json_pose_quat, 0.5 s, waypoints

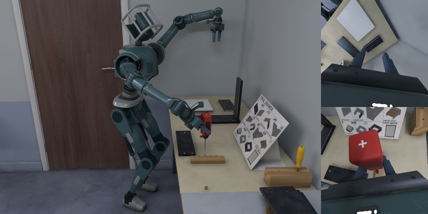R 605 -489 193, 54 49 -68, 67 -74 0, 42. L 475 441 505, -1 0 -100, 49 87 0, 50. Base. Camera 855 -1787 829, -33 87 -36, 94 35 -1
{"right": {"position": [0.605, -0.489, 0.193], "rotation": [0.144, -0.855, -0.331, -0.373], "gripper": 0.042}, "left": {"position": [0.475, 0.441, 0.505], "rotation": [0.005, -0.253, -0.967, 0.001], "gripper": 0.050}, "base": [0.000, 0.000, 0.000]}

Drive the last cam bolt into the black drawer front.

{"right": {"position": [0.605, -0.489, 0.190], "rotation": [0.144, -0.856, -0.332, -0.369], "gripper": 0.032}, "left": {"position": [0.476, 0.440, 0.505]}}
